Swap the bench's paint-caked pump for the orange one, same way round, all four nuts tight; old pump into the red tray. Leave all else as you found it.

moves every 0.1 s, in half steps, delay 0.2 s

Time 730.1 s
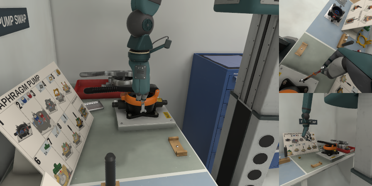C523 R505567403504580561497561421000t514542623i517550624m507545563e526424410

R450524525500508502500
R478522520
R498514512
R502508506
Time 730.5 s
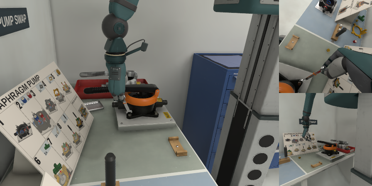C523 R487571408509580560488560421000t514542623i517550624m507545563e520432416

hold
hold
hold
hold
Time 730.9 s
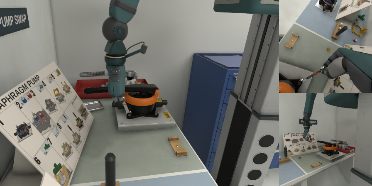C523 R487572409509580560488560421000t514542623i517550624m507545563e519434417

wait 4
R502508506502498494500
R504518512504498490500
R502522516
R500520516
R506512510500494500500
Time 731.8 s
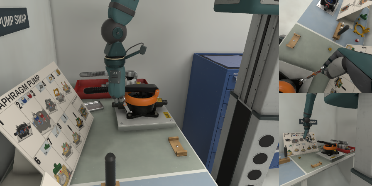C523 R488574410511579561491562422000t514542623i517550624m507545563e518436418

R512504502500490500500
R506502502500496500500
R492500502500506500500
R484502502502514500500
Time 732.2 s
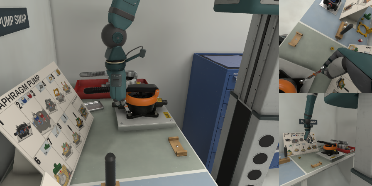C523 R489577412510578561495562422000t513542623i517550624m507545563e518438418

R474504506502522500500
R460500515500534502500
R446502523500542504500
R450506519500530504500
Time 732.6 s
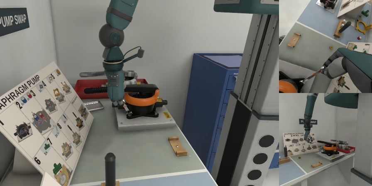C523 R487577412514578561490562422000t513542623i517550624m507545563e517440419

R460508511
R464510509
R464508511498500504500
R466508511498498504500
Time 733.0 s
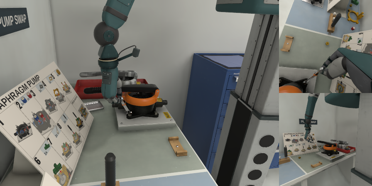C523 R485576414527577557473563427000t514540623i519548623m507545563e516442422

R484508500498482504500
R500508494496466502500
R500504494498472502500
R496498494
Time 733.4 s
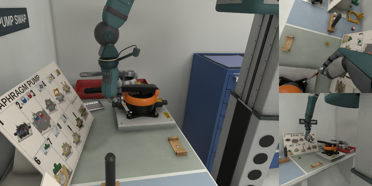C523 R485576414524578558476563426000t514540623i519548623m507545563e516441422

R492488488
R490480480
R488480478
R488482478500498502500
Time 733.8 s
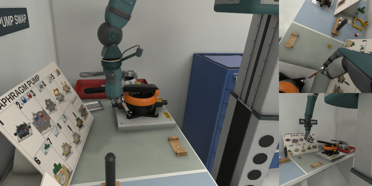C523 R486576414517578560484562423000t514541623i518549624m507545563e517439420

hold
hold
R494496488500492502500
R502506494500486502500
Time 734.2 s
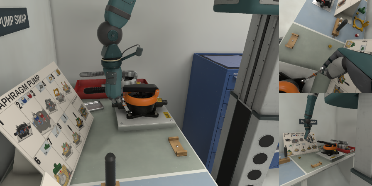C523 R486575413517578560485562423000t513540623i518550624m507545563e517439420

R502504494500490502500
R498498496
R498486490
R498476482
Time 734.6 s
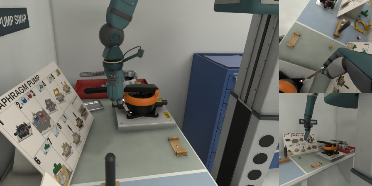C523 R487577412513578561489562422000t513541623i518550624m507545563e517439419

R498478480
hold
hold
hold
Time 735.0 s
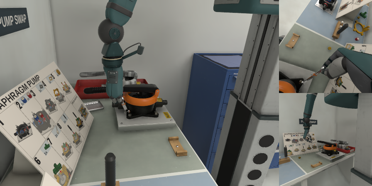C523 R487574411513579561489562422000t512542623i518550624m507545563e518437418

R500500500
R502496494
R498484482500506500500
R497472468500512500500
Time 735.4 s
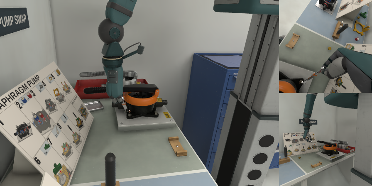C523 R487573410513579561489562422000t512542623i518550624m507545563e518437418

R533476455500504502500
R577488451500492502500
R609502456500482502500
R621510464500474502500
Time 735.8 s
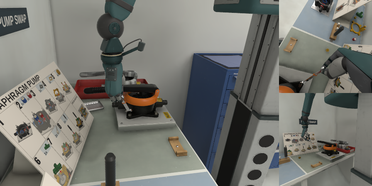C523 R489570404515579560486562423000t512542622i518550624m507545563e520433415

R624516472500472500500
R624516474500472500500
R626516474500472502500
R624516478498472502500
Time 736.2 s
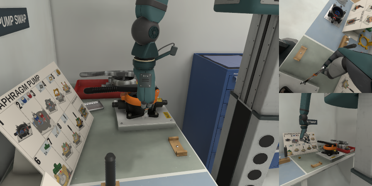C523 R512571396504579561498561421000t512542622i518550624m507545563e529428403

R614524484498474502500
R592536486500480500500
R556546491500488500500
R524550496
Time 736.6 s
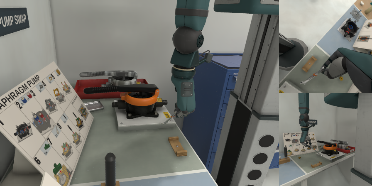C523 R537575392490580559513560421000t512542622i518550624m507545563e541428390

R506542500500498500500
R502530502t508527487
R500514500
R500504500
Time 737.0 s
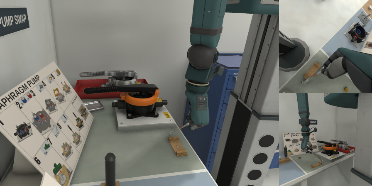C523 R544585391487580559517560422000t512542622i518550624m507545563e544437384

hold
hold
R500500498t504514494i502486493
R502502492t500500499i500499500
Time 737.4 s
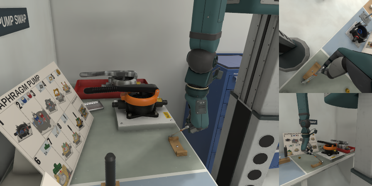C523 R544587391487580559518560422000t512543623i517550624m507545563e544439384

R506518482t499498500i499502500
R508536474t499499500
R507548470t500498500i499502499
R508554472t501499500i500500499
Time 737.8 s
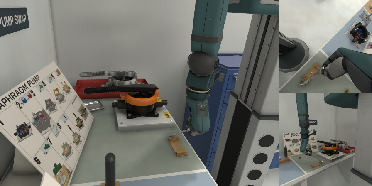C523 R545589388487580559518560422000t512541622i518553625m507545563e545441383

R506558480t502491501i499507500m500498503
R504558484t503489501i498510500m500499503
R502554490t504486501i497513500m500499508
R502548494t502492501i498509501m500500505
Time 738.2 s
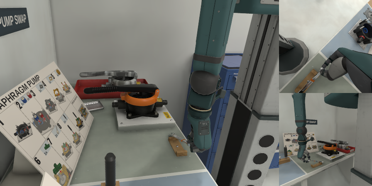C523 R546601383487579559518561423000t513536623i517558624m507544564e548452380

R502538498
R500528500t500499501i500501501m500500502
R500520502t500499500
R500512500m500500502
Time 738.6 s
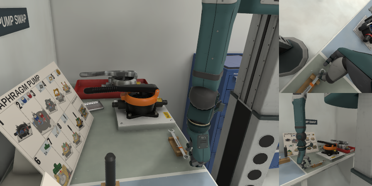C523 R547610381487580559518561422017t515525624i515569625m507544570e549462379

R502504490m499500502
R506502480i500501500m499500502
R506498472m500500502
R506490472m500500502
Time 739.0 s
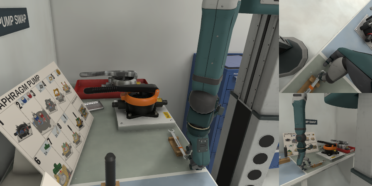C523 R547612380487580559518560422016t515525624i515568625m506543572e550465379

R504472480
R504454488
R502444492
R502444494
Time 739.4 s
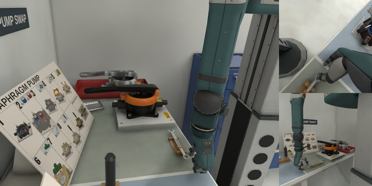C523 R548608375487580559518560422017t515525624i515569625m506543574e552463378

R502456494
R500468496
R500484498
R500494500
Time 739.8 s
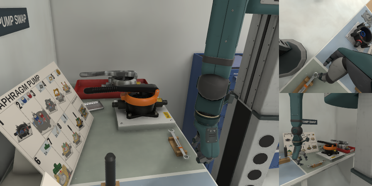C523 R549598374487580559518560422017t515524624i515569625m506543574e553452376

hold
hold
R506476508500506500500t500497500i500503500
R512448518500514500500t500494500i500506500
R519420530498522500500t500492500i500508500
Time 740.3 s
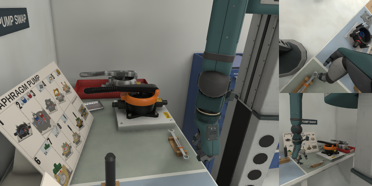C523 R549597374487580559518560422017t515524624i515569625m506543574e553450376

R525402538500526500500t500495500i500505500
R527392542500528500500t500491500i500508500
R527396540502526500500t500495500i500504500
R523416534502522498500t500492500i500508500
